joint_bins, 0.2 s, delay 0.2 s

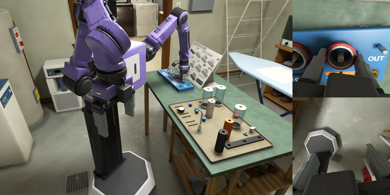R joints 170 -14 -35 100 47 -96 -8, 419 -383 416, 0 0 -100, 0 -100 0, 94. L joints 155 43 -72 107 35 -33 -48, 143 644 62, 0 0 -100, 69 -72 0, 58. Torso joints 725. Base. Camera 723 -674 736, -50 70 -51, 82 58 -1

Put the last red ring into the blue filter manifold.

128 128 128 128 128 128 128 255 127 130 129 127 128 130 127 130 128 128 128 128
